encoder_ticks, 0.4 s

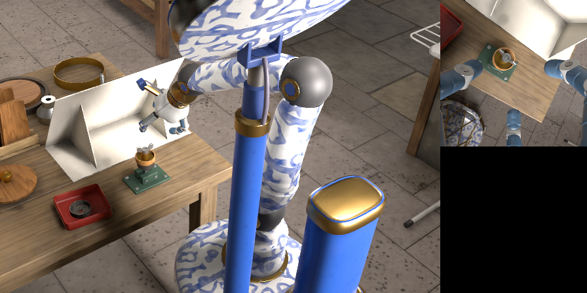R joints -26 -15 -18 135 -15 23 100, 455 33 1055, 59 5 -81, 14 -99 4, 75, tips 0 -46 147, 40 23 147, -39 23 147. Torso joints 497. Base. Camera -637 643 1968, 63 -47 -62, -57 -82 4
1754,1876,1844,3587,1879,2315,3186,75,0,-46,147,40,23,147,-39,23,147,497,0,0,2048

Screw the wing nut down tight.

1764,1863,1855,3598,1866,2305,3199,75,0,-46,147,40,23,147,-39,23,147,497,0,0,2048
